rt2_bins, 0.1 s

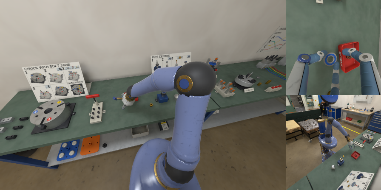R 490 230 81, 41 27 -87, 83 -50 24, 43, tips 0 -27 147, 31 18 146, -18 20 151. Base. Head -5 47. Camera 19 144 667, 68 -6 -73, -9 -100 0

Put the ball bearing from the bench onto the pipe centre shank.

0 131 116 141 128 128 122 204 128 128 128 128 128 128 128 128 128 128 128 128 128 128
